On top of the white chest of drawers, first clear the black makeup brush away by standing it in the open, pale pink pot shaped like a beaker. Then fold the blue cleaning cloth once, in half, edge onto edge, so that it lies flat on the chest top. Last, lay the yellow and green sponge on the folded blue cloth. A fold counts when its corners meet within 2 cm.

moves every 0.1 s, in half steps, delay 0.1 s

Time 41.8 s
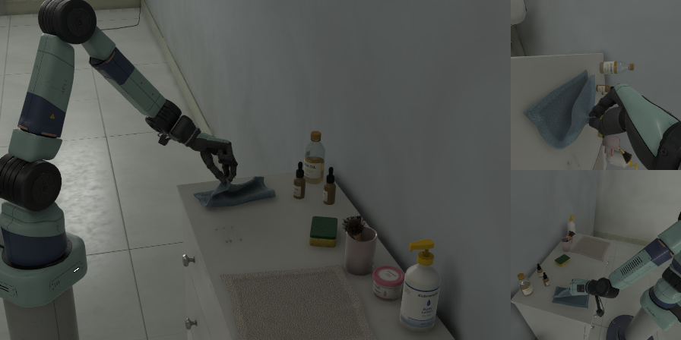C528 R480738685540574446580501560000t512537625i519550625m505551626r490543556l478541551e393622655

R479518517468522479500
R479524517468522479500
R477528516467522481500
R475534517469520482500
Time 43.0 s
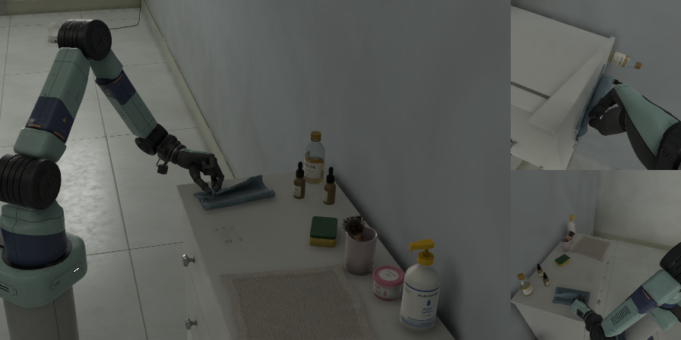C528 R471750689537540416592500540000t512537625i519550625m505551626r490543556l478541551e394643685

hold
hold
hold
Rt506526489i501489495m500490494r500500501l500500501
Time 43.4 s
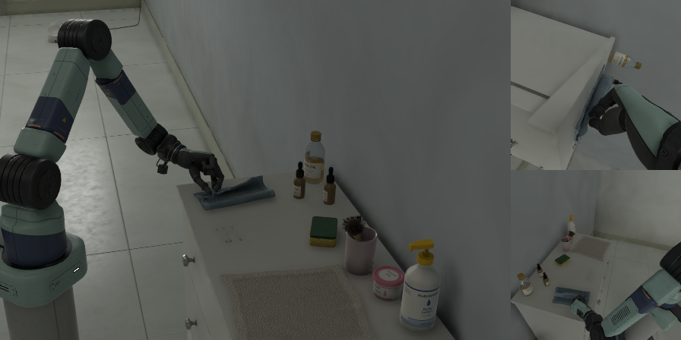C528 R471750689537540416592500540000t512537625i519550625m505551626r490543556l478541551e394643685

Rt504508496i503502499m501504498r500499504l501499503
Rt503490499i503513500m501517499r500498508l501498507
Rt502485500i502518501m500519500r500499505l500499505
Rt502482501i502520500m500516501l500499502
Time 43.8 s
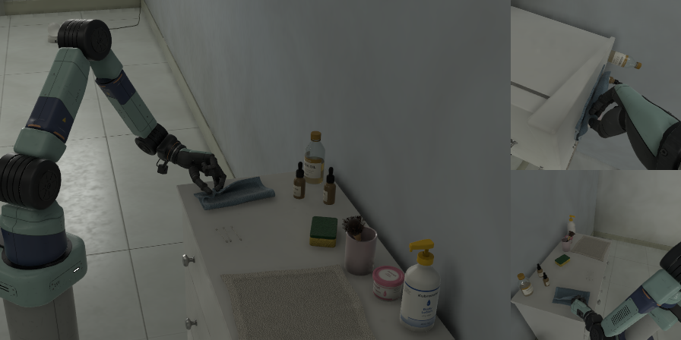C528 R471750689537540416592500540011t515534624i522558625m507562625r490541562l479540556e394643685

Rt500492500i501511500m500506500r500500502l500500502
Rt500498500i501505499
Rr500500502
Rr500500502l501500501
hold
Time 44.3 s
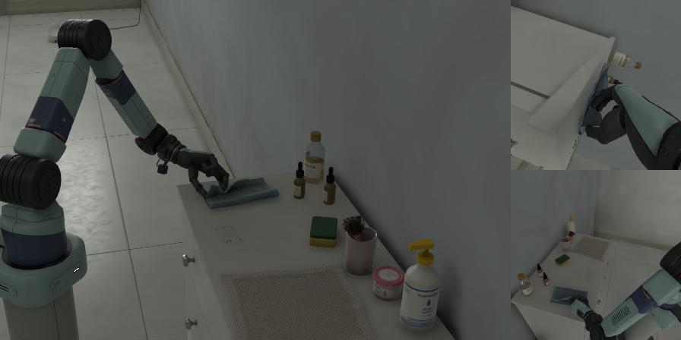C528 R471750689537540416592500540035t515522624i524572625m507572625r490541565l478540559e394643685

Ri500502501r500499501
Rt500505499i499500500m500498499
Rt500509498i499497500m499496499r500500497l500500498
Rt500510498i500496499
Rt500506499i500497500r500500497l501500497
Rt500501500m500499500r500500497
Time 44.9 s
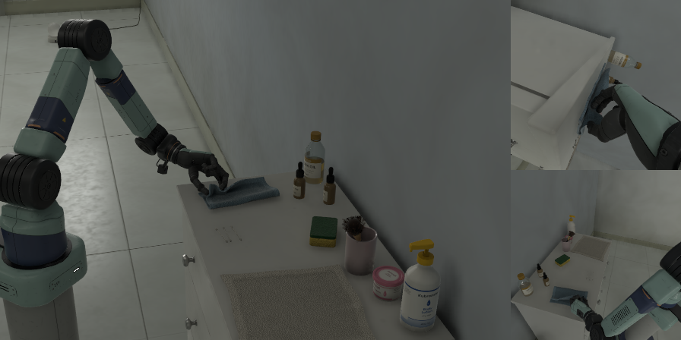C528 R471750689537540416592500540023t515531623i523570625m506568624r490540563l479539557e394643685

Rt500498501l500500498
Rt500497501m500500501r500501497l500500498
R498484506t500497501i500501500r500501499l500501499
R494460516503498502500r500501501l500500501
R497432512517492507500
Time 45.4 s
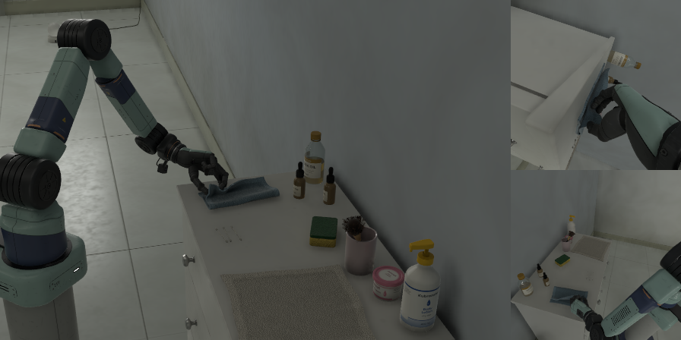C528 R471749690537541416592500540025t515529624i523570625m506568625r490541560l479540554e394643685

R506414499532484514500r500500502l500500502
R534422470544490517500t500495501i501503501m501504501
R570448445548502515500t500484501i501513501m501514501r500500502l500500502e505434398
R600474429547516512500t500475500i500521500m500523500r500499503
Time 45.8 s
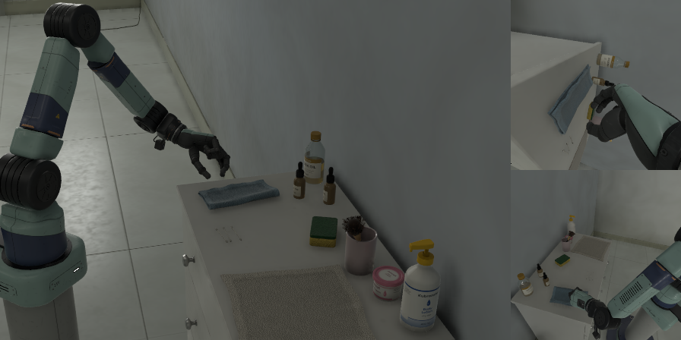C528 R473736689538558428589499546031t515525624i524572626m506571626r490541562l478540557e392630669

R610490424545522508500t500477499i500519499m500521499r500499503l500500502
R616494423543524507500t500486499
R614498422541526508500t500494500i500504500
R615498420541526508500l501499501e556506463
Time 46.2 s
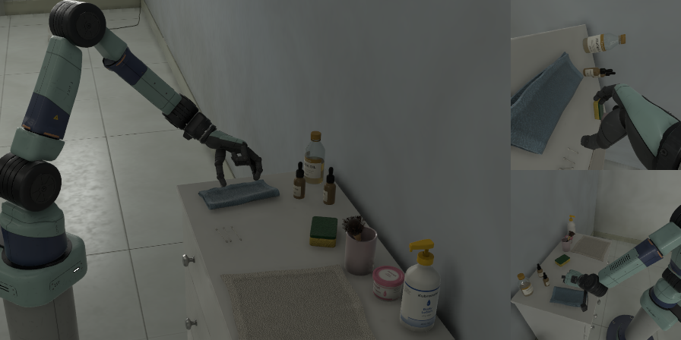C528 R492735676525578443594493533078t515501624i524594625m506594625r490540566l478540559e398625658

R615500420541526508500e561510462
R615500420542526506500e567514453
R615500420542526506500e576516440
R613498419542526506500e581520429
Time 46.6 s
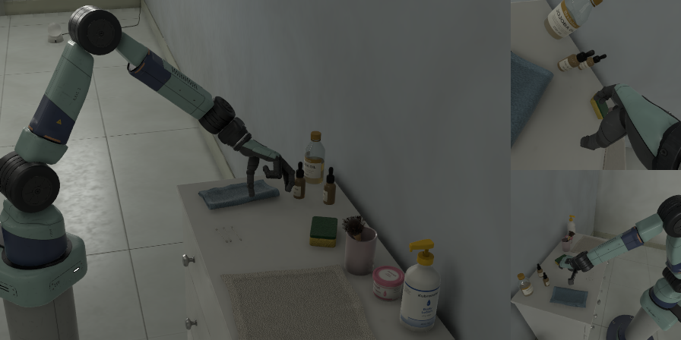C528 R512735663513591461599492515080t515499624i524594626m506594625r490540566l479539560e409627651

R613500419541526508500e584526417
R613500419541526508500e585534405
R610502421541524508500
R594502430537522505500
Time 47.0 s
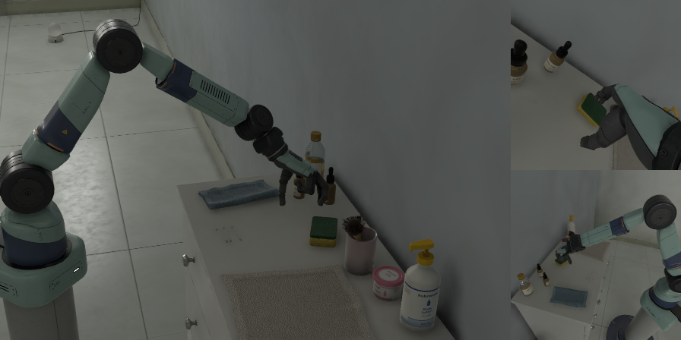C528 R532736650504599483600496497080t515499624i524594626m506594625r490540566l479539560e424631637

R575500444528518504500e557540406
R548500464518510502500
hold
R506500494
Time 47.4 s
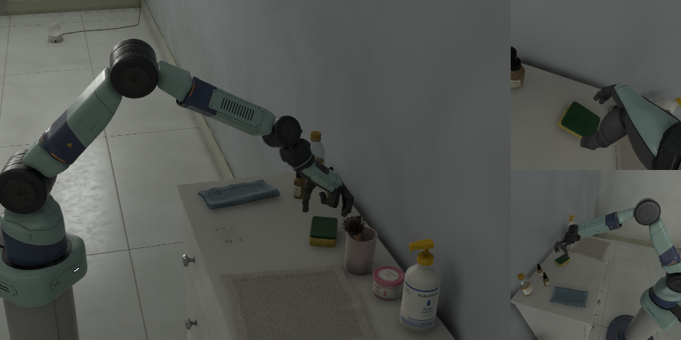C528 R544736641500600499599500487080t515499624i524594626m506594625r490540566l479539560e435638621

hold
hold
R499520502
R496540502m500499500
R496558502t500505500i500498500m500497500l500500499
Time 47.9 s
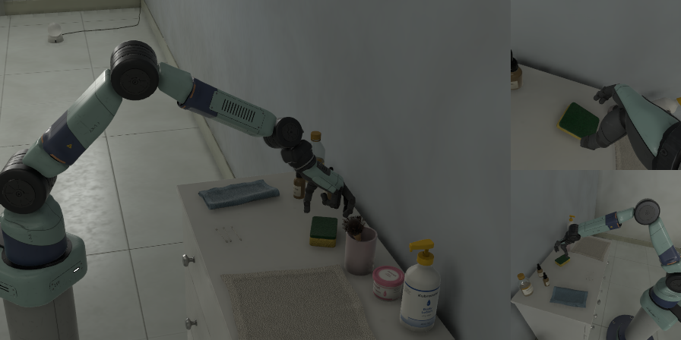C528 R544737641500600500599500487080t515499624i524594626m506594625r490540566l479539560e436639619

R496560502t500501500i500501500m500499500l499500500
R499558502t500505500i500497500m500497500l500500499
R500550500t500499500i500499500m500500501l500500501
R500532500t500499500
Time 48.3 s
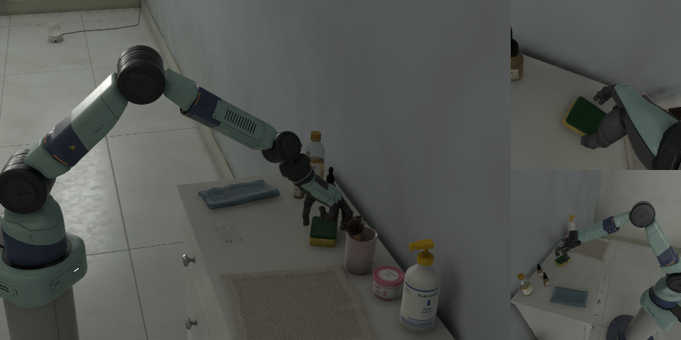C528 R544747641500600500599500487076t515502625i524593626m506592625r490540566l478539559e439642621

R498516499m500501500
hold
Rt500505500i500495500m500495500
R500500500t500511500i500489500m500488500
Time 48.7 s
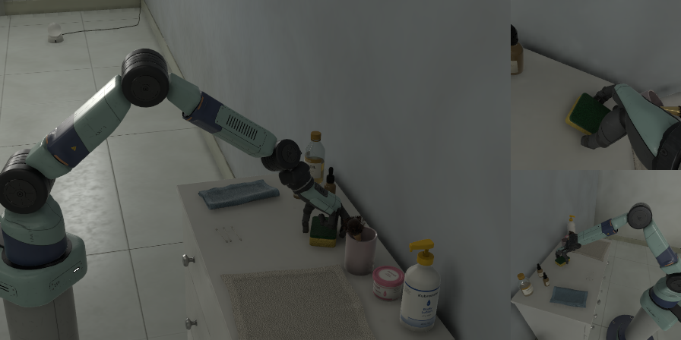C528 R544751641500600500599500487076t515501625i524592626m506592625r490540566l479539560e440644622

Rt500511500i500489500m500488500
Rt500510500i500489500m500489500
Rt500510500i500495500m500495500
Ri500495500m500494500
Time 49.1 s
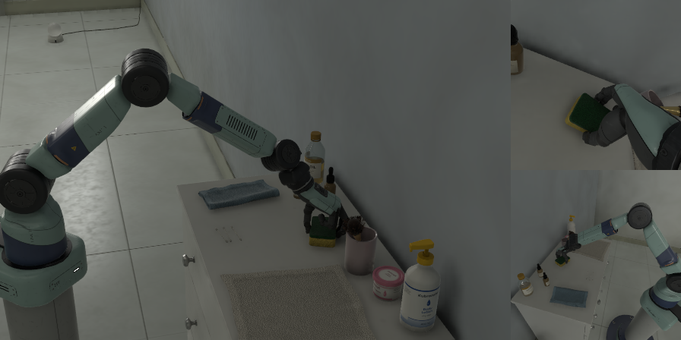C528 R544751641500600500599500487057t515510625i524581626m506581626r490540566l479539560e440644622

Rt500500499i500498499m500498499
Rt500505499i499495499m500495498r500500499l500500498
Rt501511499i499492499m500492498r500500497l501500497
Rt501514499
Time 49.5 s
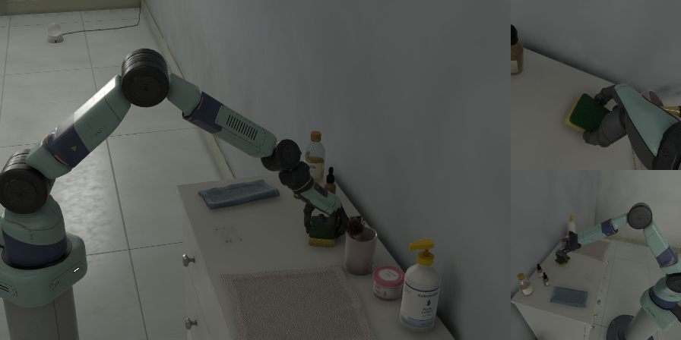C528 R544751641500600500599500487054t515510624i524579625m507579625r490540565l479539560e440644622

Rt501514499i500493500m499493499r500500497l501501497
Rt501513499i500493500m499493499r500500497
Ri500493499m500492499l500500498
Rt500511499i500492499r500500497l500500498
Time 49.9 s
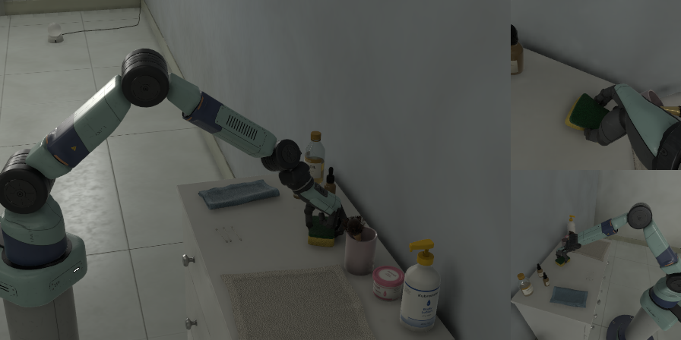C528 R544751641500600500599500487042t516517624i524574625m506574625r491540562l479540556e440644622

Rt500509499i500494499l500500498
Rt500506499r499501497l500501498
Ri499497500m499496500r499501499
Rt500504500m499497500r499502500l500501500
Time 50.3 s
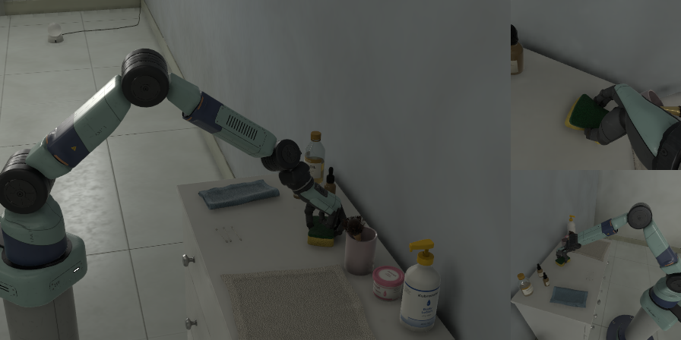C528 R544751641500600500599500487039t515517624i524572625m507572625r490540558l479540553e440644622

Rt500504500i500497500r500501502l500500501
Ri500497499m500497499r500500503l500499502
Rt500505499l501499503
Rr500500503
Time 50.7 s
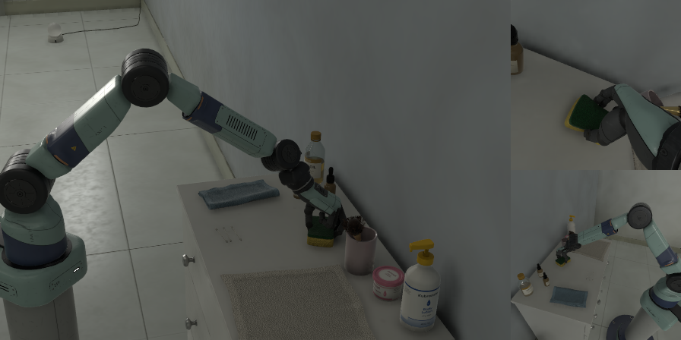C528 R544751641500600500599500487043t515514625i524572626m506572626r490541560l478540554e440644622

R500496500t500505500i500498500r500500502l501500502
R496474499500502500500m500497499r500500502e487486501
R488450504500504500500l500500501e473470504
R464434522500514500500l500500501e452454528
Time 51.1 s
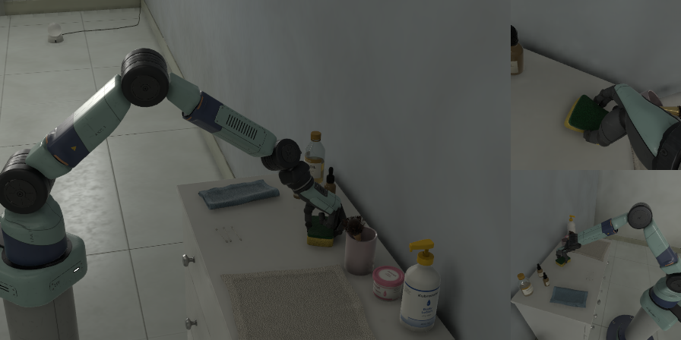C528 R544750641500600500599500487046t515512625i524573626m506572626r490541563l479540557e440643622

R440438547502528501500e440448558
R419456571500540500500t501507499i500496499e433452590
R409480583500550500500t501508499e436466604
R403494589500554500500r500500499l500500499e441478603
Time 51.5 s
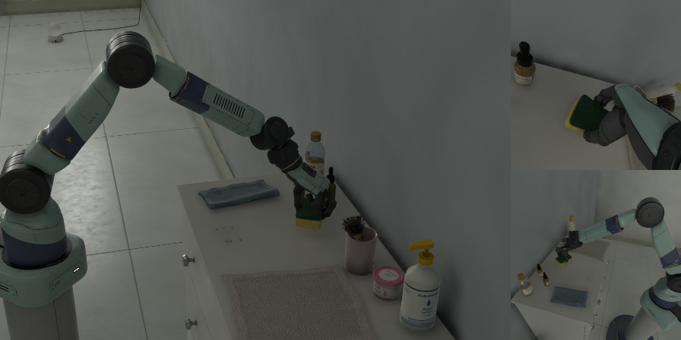C528 R535739648500600500596500473046t515512625i524573626m506573626r490541563l479540558e430635631

R402500591500556500500t500508499m500496499
R402502593499556502500
R401504595499556502500r500500499
R401502595499556502500t500506500m500497499e465508571
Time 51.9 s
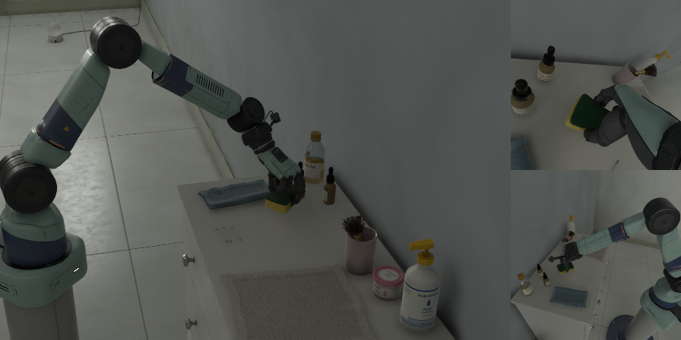C528 R518739664500600501582500443044t515514624i524573625m507573626r490541563l478540557e420632647

R401502595499554502500e469512568
R402504593499554502500t500505500r500500501e474516564
R407504590499552502500l501500501e480520559
R420504577499544502500t501507500
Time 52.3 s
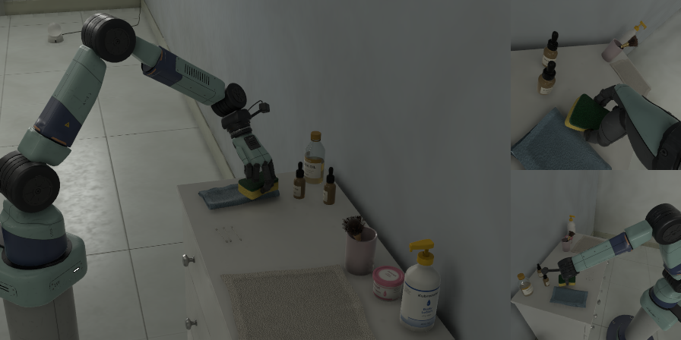C528 R500739680500600500559500419045t515513625i524573625m507573625r490541562l478540557e414633659

R440502558499534502500t501509500m499496500l501500500
R463502533499520502500i499496500m499496499r500500499l500500499
R483500518t500509499r500500498l500500498
Rt500507499m500496499
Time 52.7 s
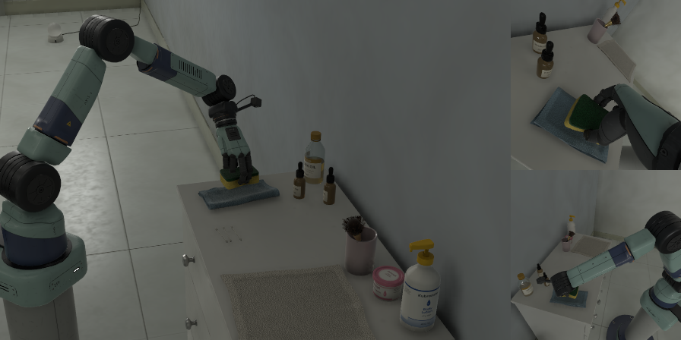C528 R489739691500600500540500408044t515514625i524573625m506573626r490541563l479540557e412636665

R499502502t500506499i500497499
Rm500497499r500500501l500500501
hold
Rt500506500r500500502
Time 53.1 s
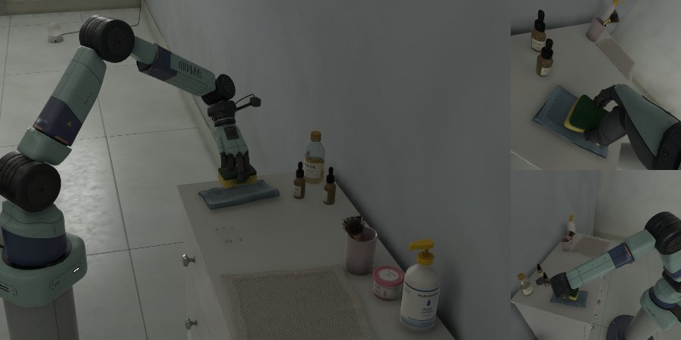C528 R488739692500600500539500408044t515513624i524573625m506572626r490541562l479540556e412636666

R501512498500502500500t500505500i500498500l500500501
R504532498500504500500
R504548498500506500500t500507500i500497500
R504548498t501509499i500496499m500496499
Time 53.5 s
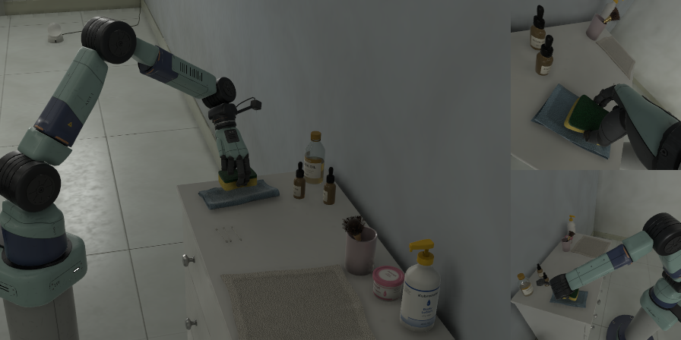C528 R488743692500600500538500407046t515512625i524573626m506572626r490541563l478540557e413637666

R501536498t501507500i500498500m500498500l501500500
Rt500499500i500507500m500508500r500500501l501500501
Rt500489500i500518500m500518500r500500502l500500502
Rt500488499i500518499m500519499l500500502
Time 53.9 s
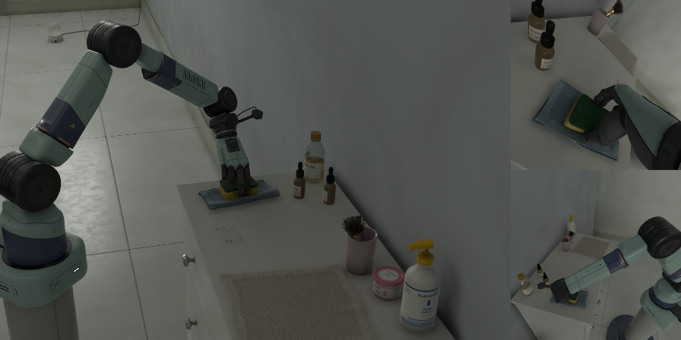C528 R489748692500600500536500407053t515510625i524579626m506579626r490541564l479539558e416640668

Rt500489499i499514499m500514499
Rt500495500i499506500m500506500r500499501
Ri500501500m500501500
hold
Rt500501500
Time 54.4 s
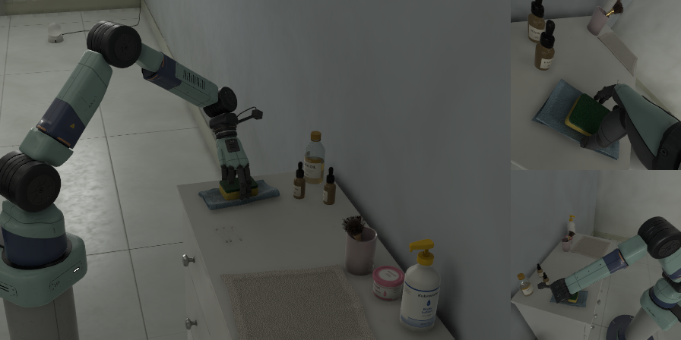C528 R489748691500600500536500407080t515500624i524594625m506595625r490540566l479539559e416640668

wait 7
R500476500t500488499i500508500m500512500
R500448500i500509500
R497412498
R489390495i500504499
R476380486
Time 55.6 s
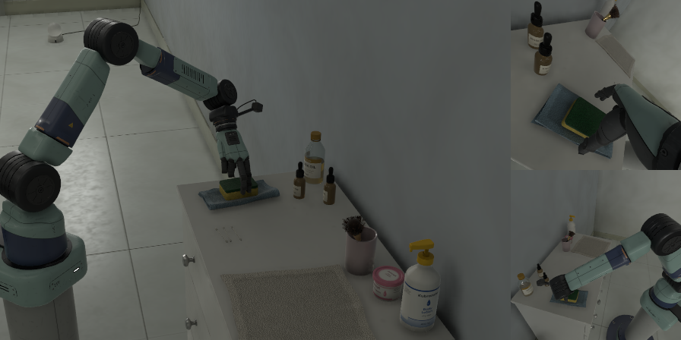C528 R488741691500600500536500407096t515489623i524603625m506606625r490540566l479539559e414637665

R461380479
R451384472e436442445
R448392470e434448447
R454412475
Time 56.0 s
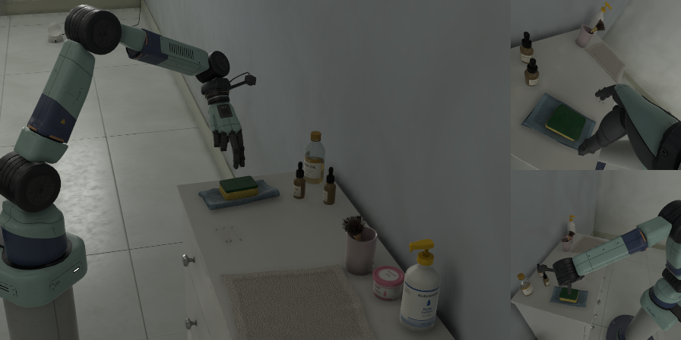C528 R483720688500600500536500407096t515488623i524606624m506606625r490540566l479539559e405627656

R464434478
R479462488
hold
R498496499
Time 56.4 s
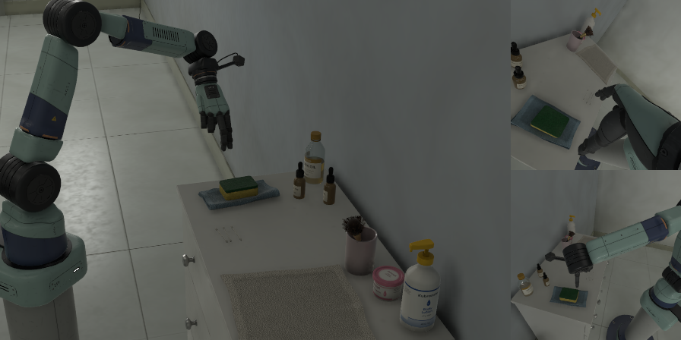C528 R476706684500600500536500407096t515488623i524606624m506606625r490540566l479539559e397621649

hold
hold
hold
hold
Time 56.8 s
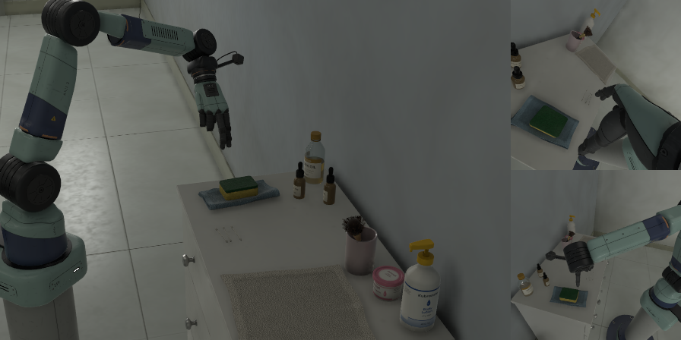C528 R476706684500600500536500407096t515488623i524606624m506606625r490540566l479539559e397621649

hold
hold
hold
hold
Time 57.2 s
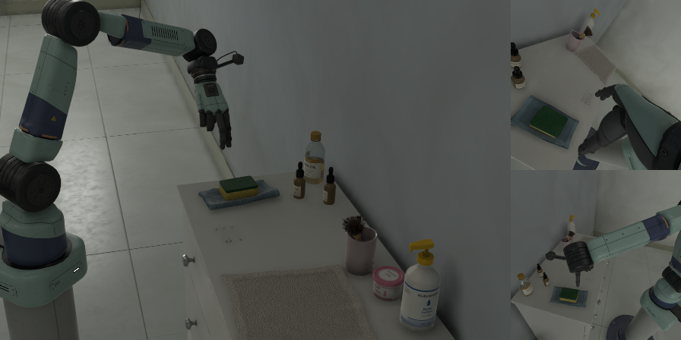C528 R476706684500600500536500407096t515488623i524606624m506606625r490540566l479539559e397621649

hold
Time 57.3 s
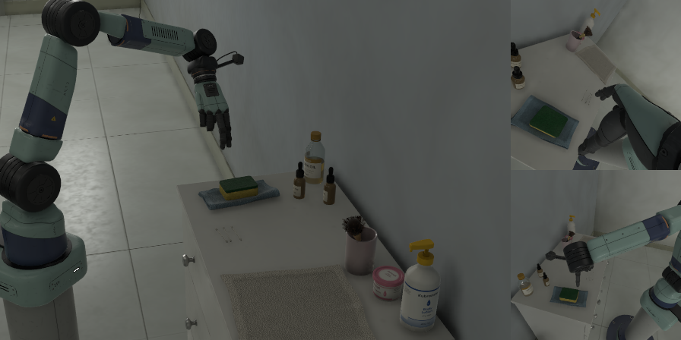C528 R476706684500600500536500407096t515488623i524606624m506606625r490540566l479539559e397621649

hold
hold
hold
hold
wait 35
done
